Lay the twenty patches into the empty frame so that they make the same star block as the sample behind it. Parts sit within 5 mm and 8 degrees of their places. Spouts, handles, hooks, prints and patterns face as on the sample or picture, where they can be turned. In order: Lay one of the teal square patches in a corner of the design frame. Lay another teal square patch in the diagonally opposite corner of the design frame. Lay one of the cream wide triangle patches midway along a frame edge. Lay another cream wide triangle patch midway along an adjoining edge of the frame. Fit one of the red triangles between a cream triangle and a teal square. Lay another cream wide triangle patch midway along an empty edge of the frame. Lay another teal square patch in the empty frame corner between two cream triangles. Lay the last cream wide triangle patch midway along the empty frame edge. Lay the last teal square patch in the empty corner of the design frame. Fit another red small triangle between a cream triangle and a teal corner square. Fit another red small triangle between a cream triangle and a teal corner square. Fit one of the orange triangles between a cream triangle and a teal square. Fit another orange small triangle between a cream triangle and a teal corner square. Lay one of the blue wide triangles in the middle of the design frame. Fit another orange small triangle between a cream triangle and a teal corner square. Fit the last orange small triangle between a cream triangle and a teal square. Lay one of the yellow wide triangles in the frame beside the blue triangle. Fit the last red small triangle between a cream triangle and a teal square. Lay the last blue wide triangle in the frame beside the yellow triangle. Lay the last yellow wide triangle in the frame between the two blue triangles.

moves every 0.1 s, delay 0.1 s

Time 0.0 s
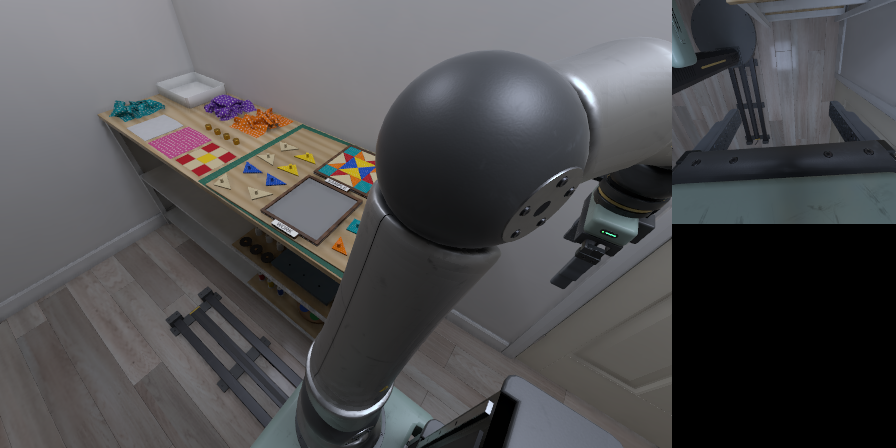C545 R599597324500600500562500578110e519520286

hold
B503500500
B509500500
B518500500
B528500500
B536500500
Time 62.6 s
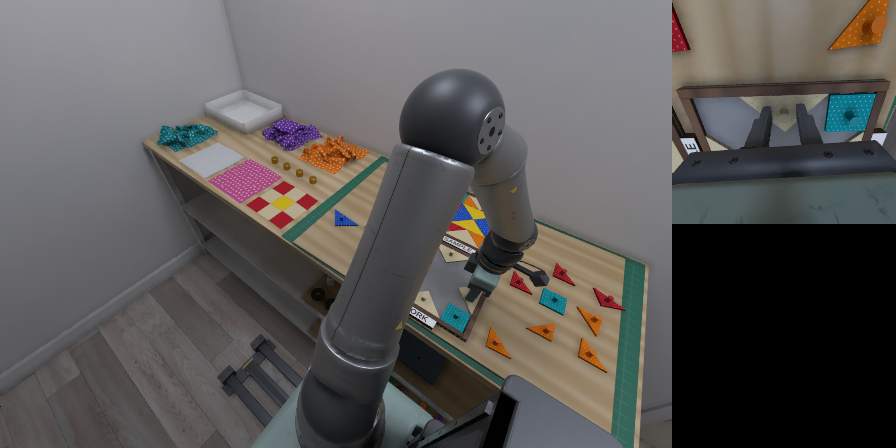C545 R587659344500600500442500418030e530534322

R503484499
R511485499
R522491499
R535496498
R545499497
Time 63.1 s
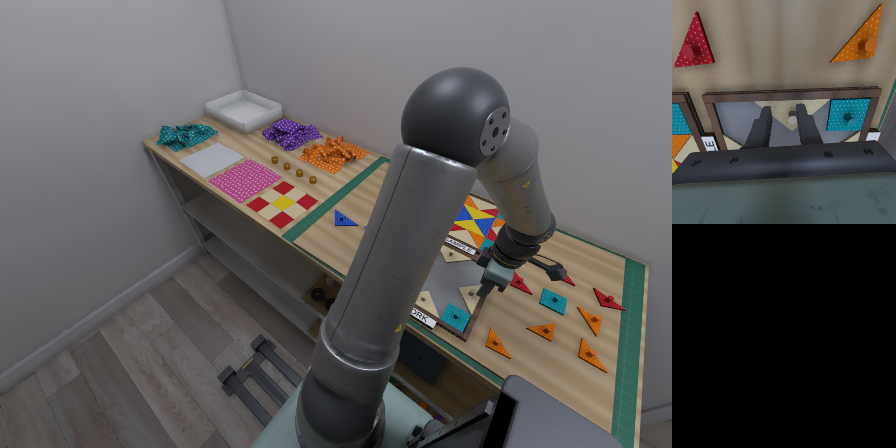C545 R597653343500600500442500418030e533534321

R549501496
R550501496
R550500496
R549500497
R547501497
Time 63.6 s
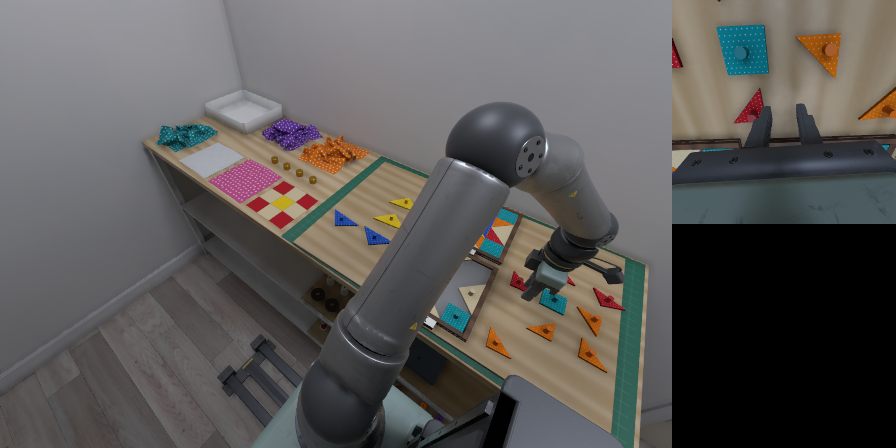C545 R621653341499600500442499418030e546543325

R543503497
R532506498
R520507499
R509505500
hold
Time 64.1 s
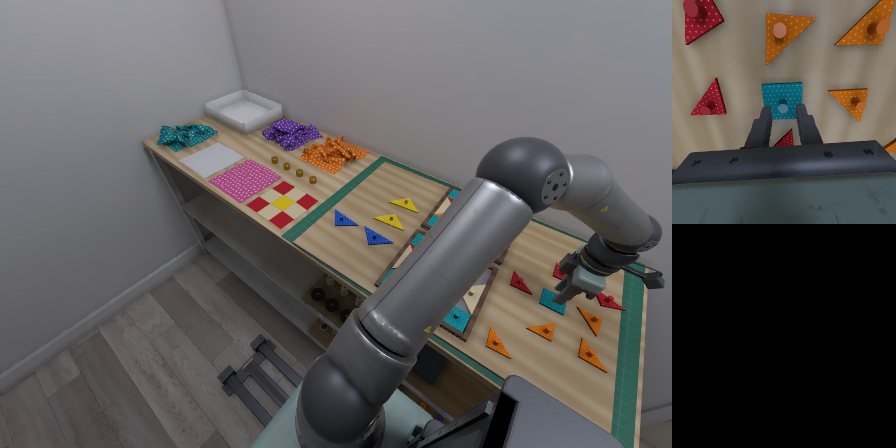C545 R639656340499600500443499418030e560555326

hold
R500505500
R500511500
R500512500
R500508500
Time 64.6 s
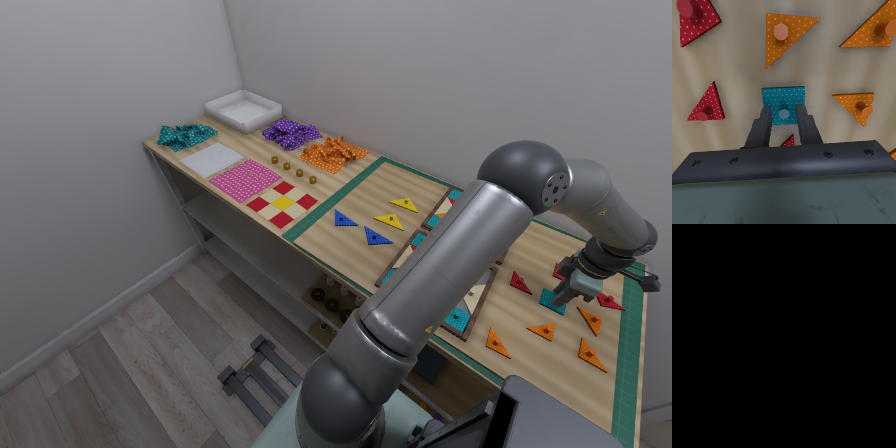C545 R639659340500600500442500418030e561556326

R500504500
hold
R500500500500500499470
hold
hold
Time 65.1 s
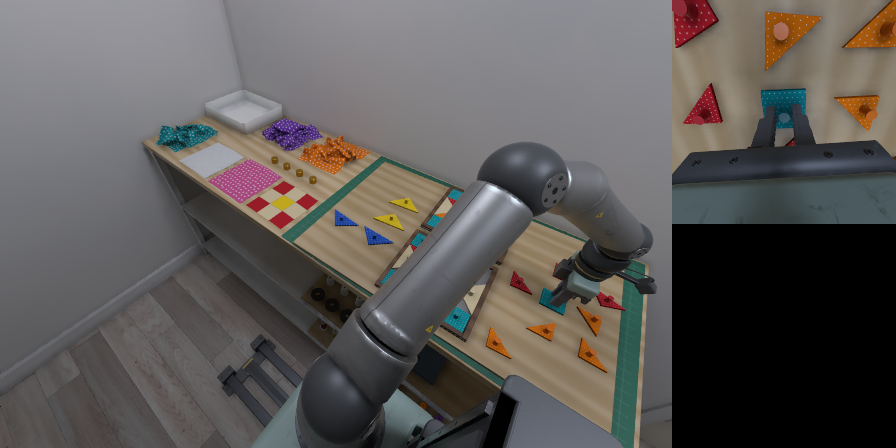C545 R639660340500600500442500418012e561556327

hold
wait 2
R495493502500495500500
R489484505500488500500
R481478510500479500500
R473478514500470501500
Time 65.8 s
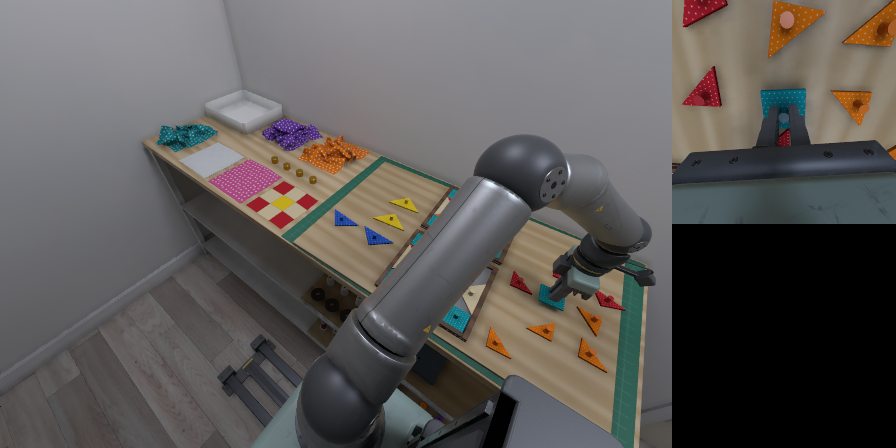C545 R636656341501600500453500412012e559553326

R468486517500465501500
R466495517500463500500e484482490
R466499517500463500500
R466499517500463500500
R466501518500462500500
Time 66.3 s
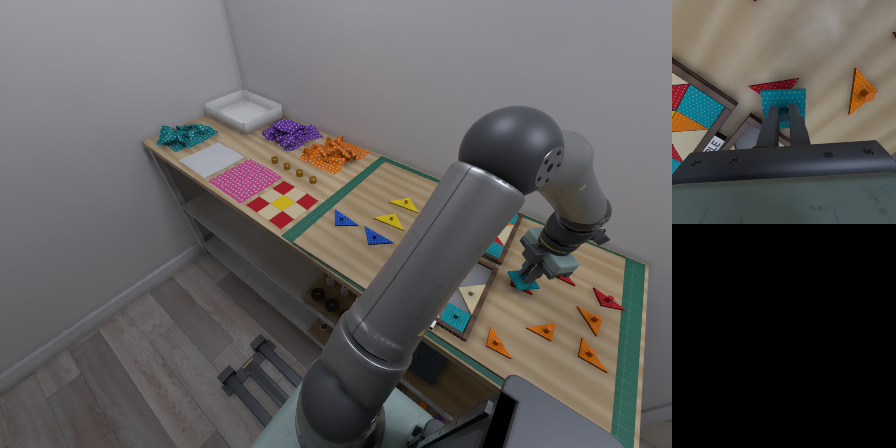C545 R618651351500600500519500402012e549542321

R466502518499463500500
R467507517499465500500
R470512515500467501500
R478512511500476501500
R487509507500485500500
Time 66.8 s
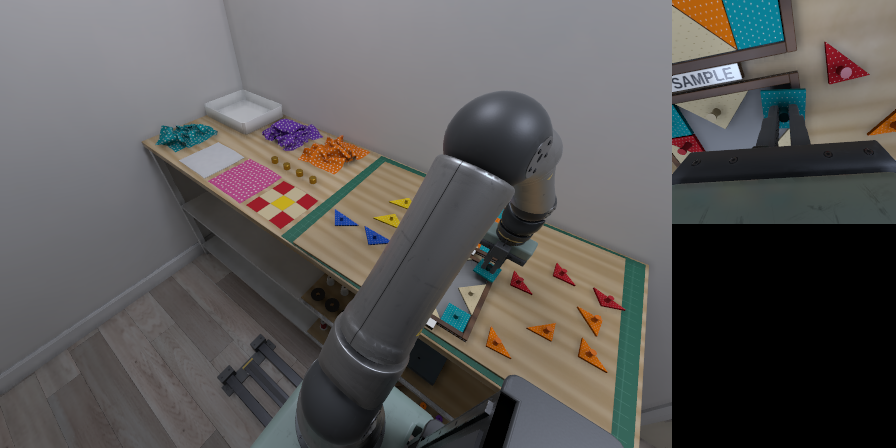C545 R600655360500600500578500437012e543538320

R493505503500493500500
hold
hold
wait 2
R501501501
R501502501
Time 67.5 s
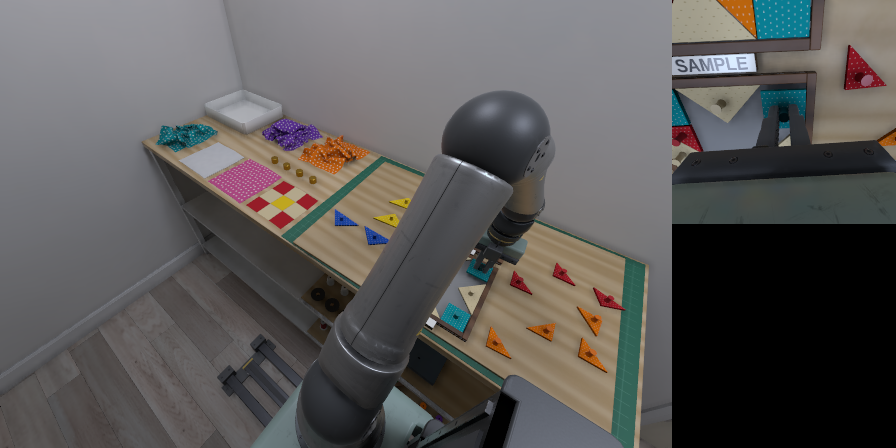C545 R598656361500600500581500442012e543538321

R500504501
R500505500
R501505500
R503504500
hold
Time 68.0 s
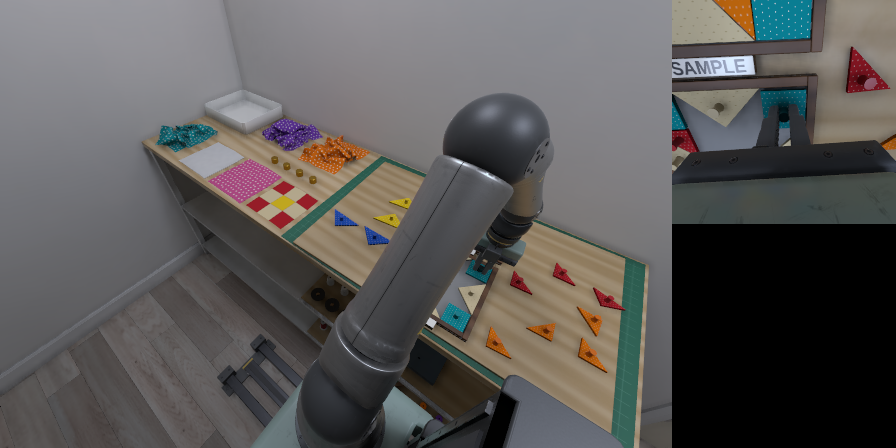C545 R599658361500600500581500442012e544540322

hold
R500500500
hold
R500500500500500500518
hold
hold
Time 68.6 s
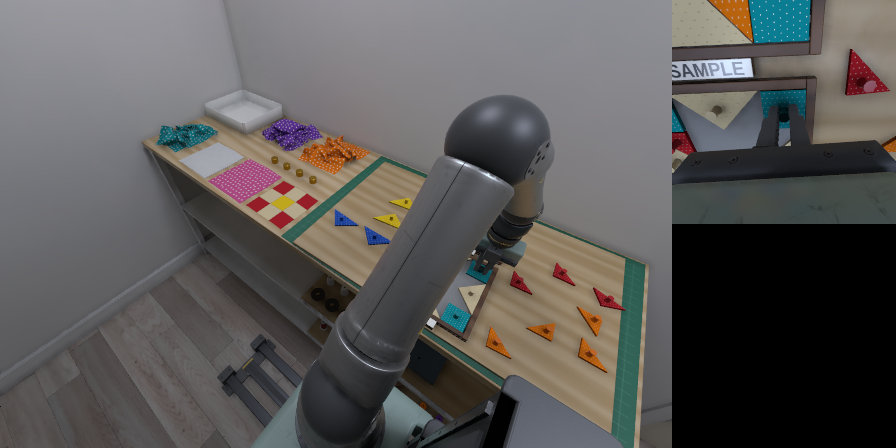C545 R599659361500600500581500442029e544540322

hold
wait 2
R500492500
R501484500
R507485498
R516492496
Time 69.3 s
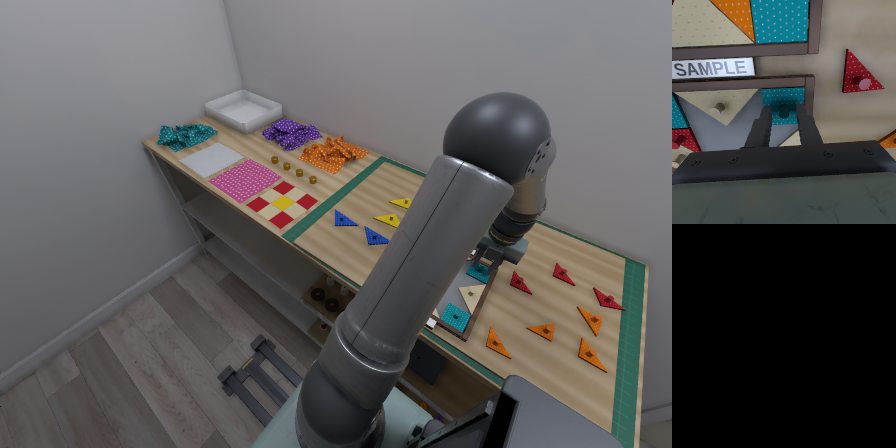C545 R599655361500600500581500442030e543538321

R529497491
R541499487
R548500486
R551501485
R552501485
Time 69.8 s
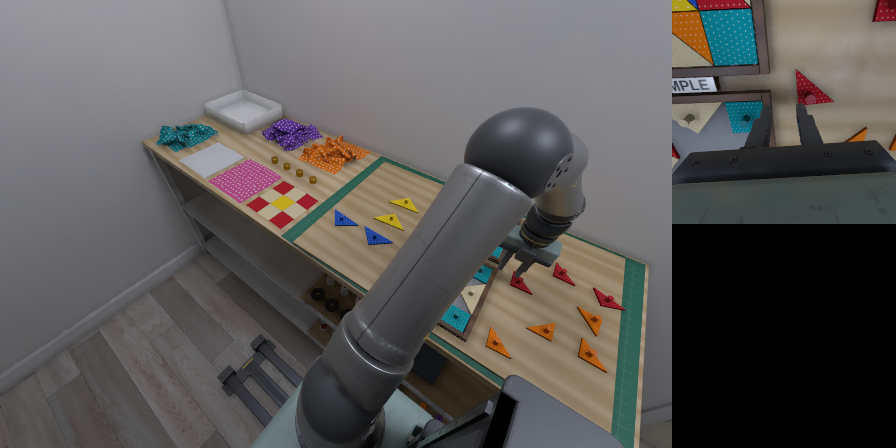C545 R619653355500600500581500442030e555545319

R552500485e532522493
R551500485
R552500484
R551500486
R551500486
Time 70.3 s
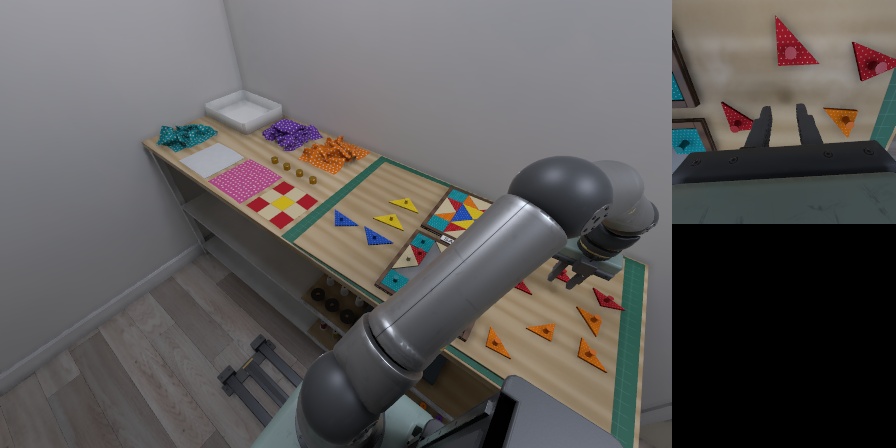C545 R645653347500600500581500442030e569557316

R549502486
R545503487
R533505490
R521507494
R510504498
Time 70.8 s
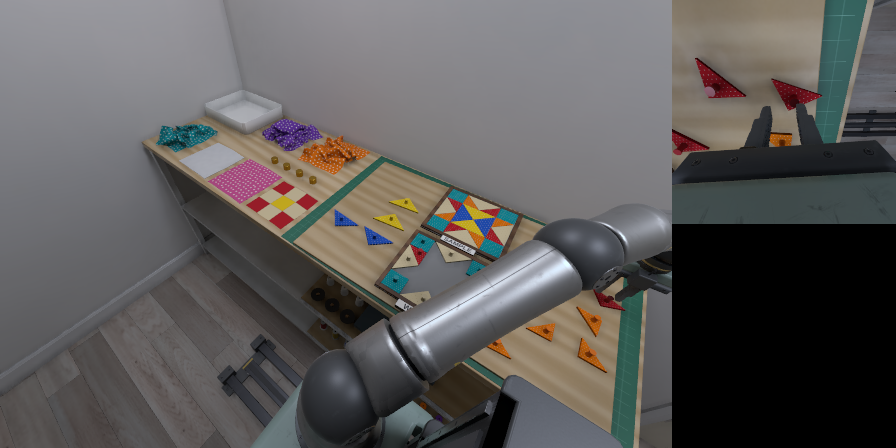C545 R669655340499600500581500442030e585579313

hold
hold
hold
R500506500
R500512500
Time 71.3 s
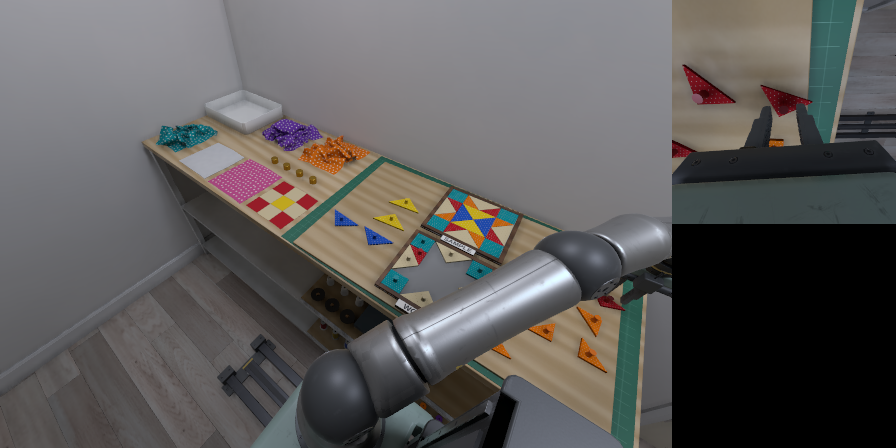C545 R672656339500600500581500442030e587583312

R500512500
R500508501
R500504501
hold
hold
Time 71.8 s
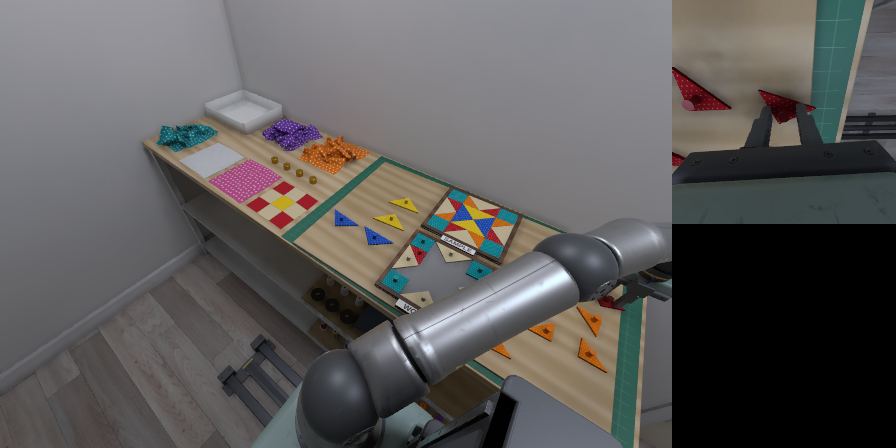C545 R672661339500600500581500442030e587585312

R500500499500500500470
hold
hold
hold
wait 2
R494492502500498500500
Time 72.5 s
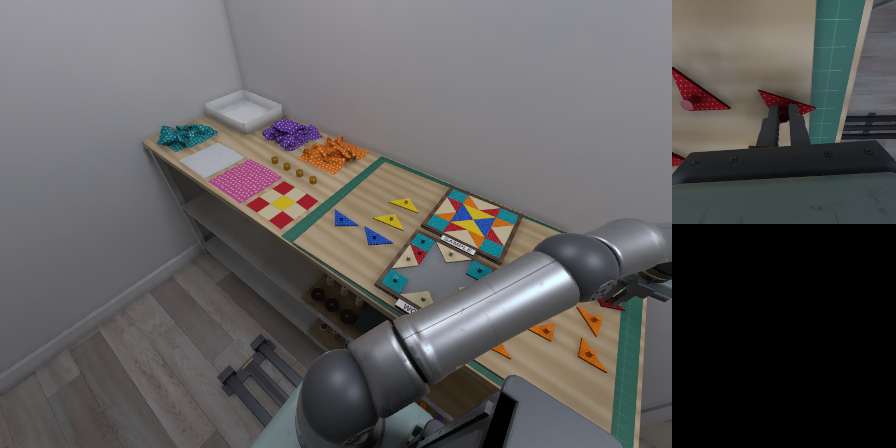C545 R672661339500600500581500442012e587585312

R487484505500495500500
R475478508500490500500
R466479510500486500500
R459485512500484500500
R457495513500483501500
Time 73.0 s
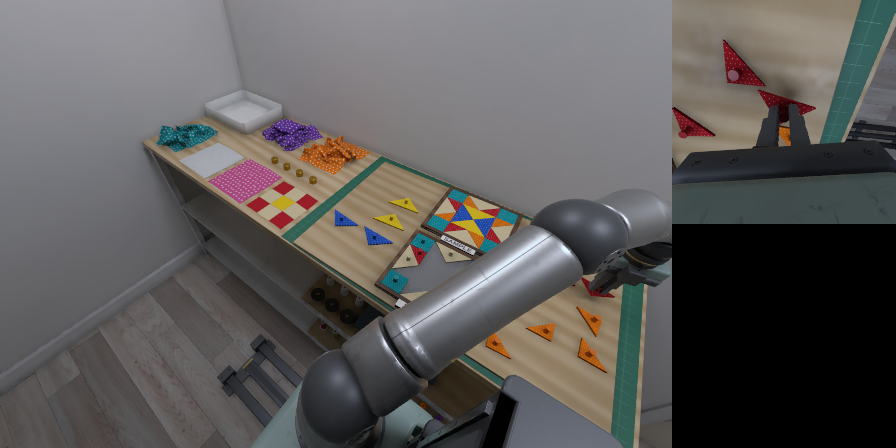C545 R657651344501600500591499459012e576564314

R456500514500483501500
R456500513500483500500
R456499513500483500500
R456499513500483500500
R456500513499483500500
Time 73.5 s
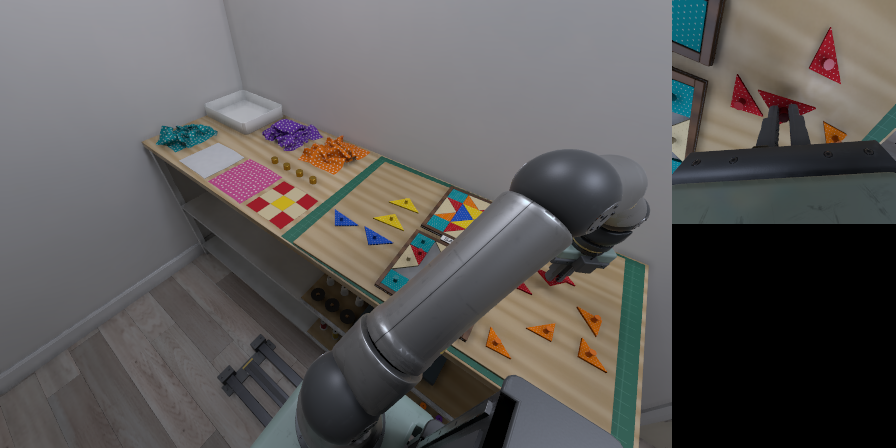C545 R635651351500600500599500488012e565551314

R457500513499483501500
R457500514500483501500
R456500513500482500500
R456500513500482500500
R457500513500483501500
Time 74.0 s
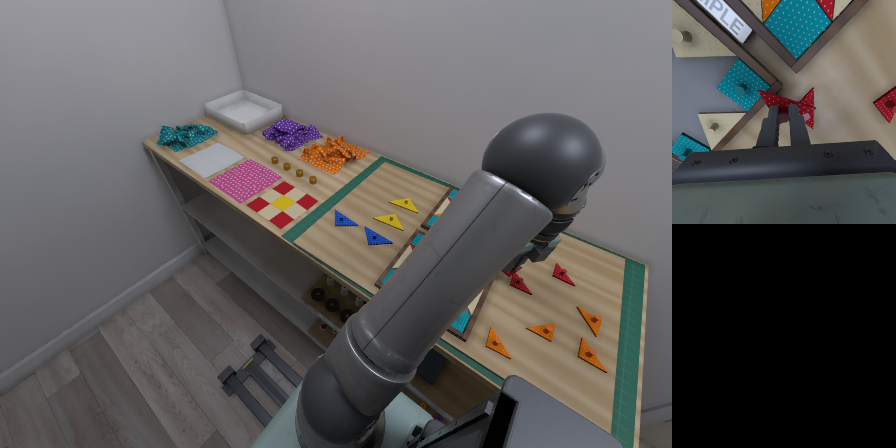C545 R611651358501600500598499522012e553541314

R457500513500484501500e484490496
R458502513500484500500e486491497
R467507510500487500500
R476512508500491500500
R487512504500495500500
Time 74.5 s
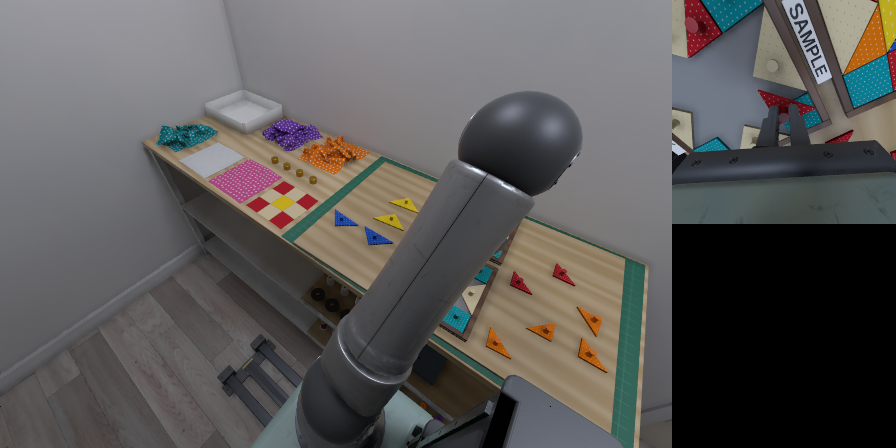C545 R589654365500600500587500549012e544536314

R495509501
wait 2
R500500500
hold
R500501500
R500504500500499500500
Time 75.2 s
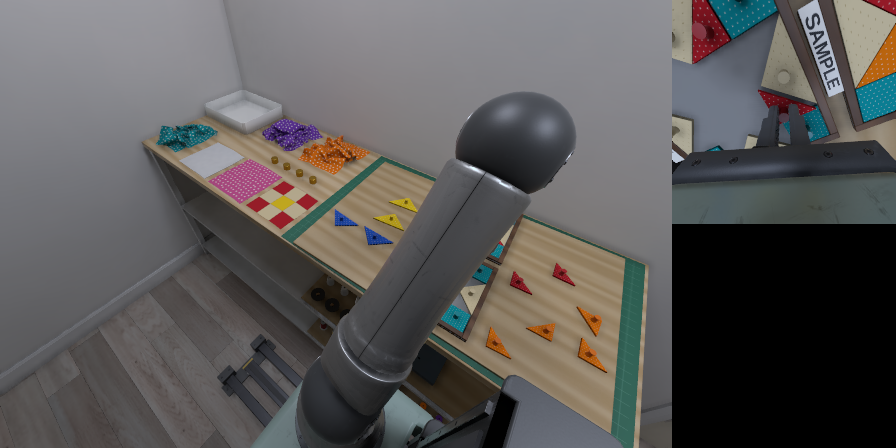C545 R588656365500600500586500550012e544536315

R500507501
R501506502
R502504502
hold
hold
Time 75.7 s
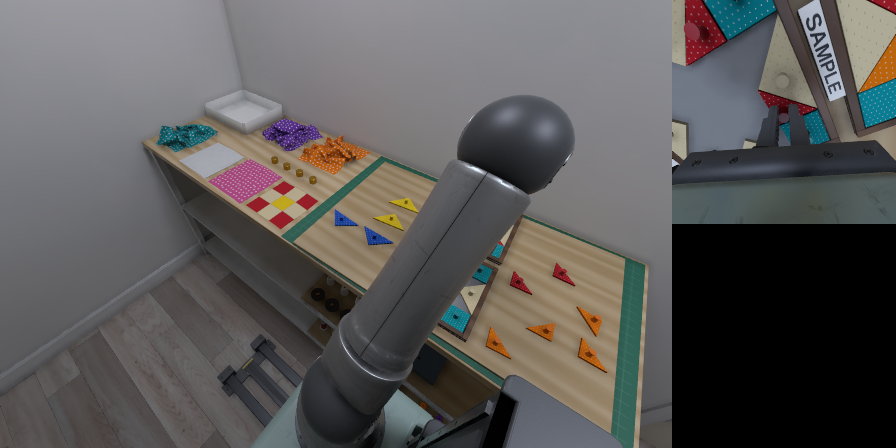C545 R588659366500600500586500551012e546538316

hold
R500500500500500500518
hold
hold
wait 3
R501492500
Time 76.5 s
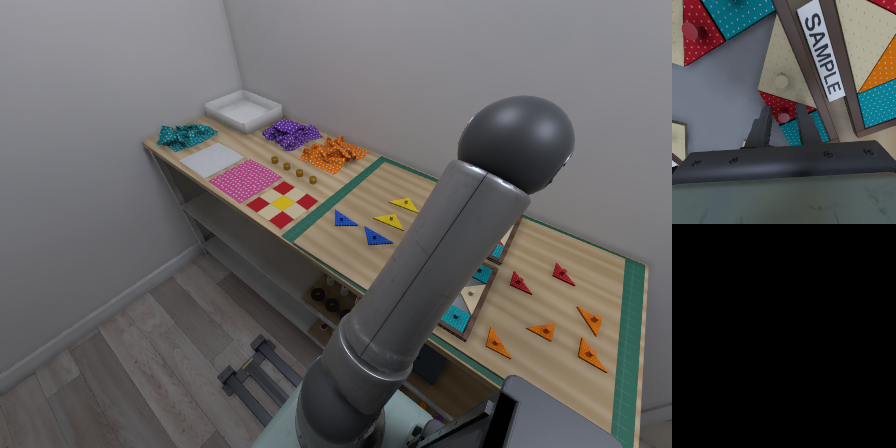C545 R588659366500600500586500551030e546538316

R503484499
R512485496
R523491491
R535497486
R544499483
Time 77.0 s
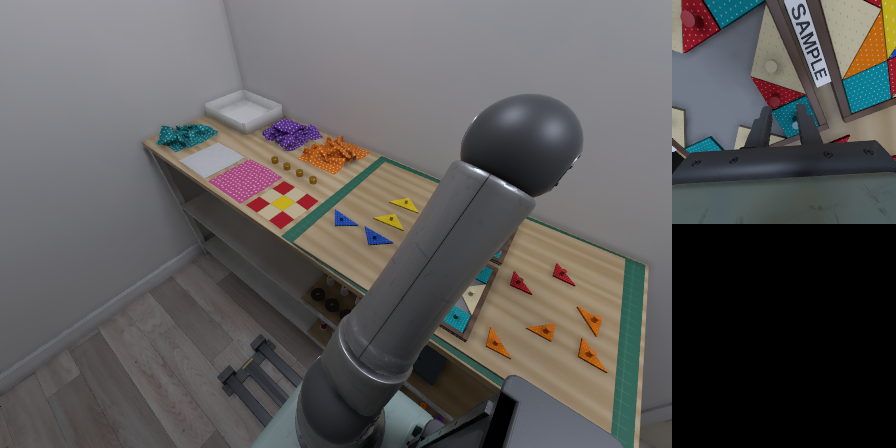C545 R594653364500600500586500551030e546537314

R550500481
R548501482
R539501485
R528502489500500500500
R515505494
